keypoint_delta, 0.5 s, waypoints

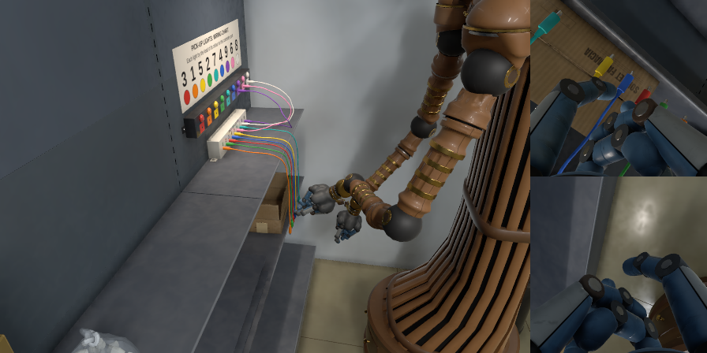R 322 1260 1603, -29 95 9, 68 27 -68, 0, tips 0 28 136, 20 1 179, 0 -24 92, -20 0 178. L 98 939 1407, -74 59 31, 54 80 -24, 0, tips 0 -29 136, 18 0 179, 0 26 89, -17 0 178. Base. Camera 1641, -2 48 88, 100 5 0

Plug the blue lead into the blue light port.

R500500499500500501500500501t500507486i500499500m500501512r500500500 L487511505500498501500498501t500494486i500500500m500499512r500500500 B500500500
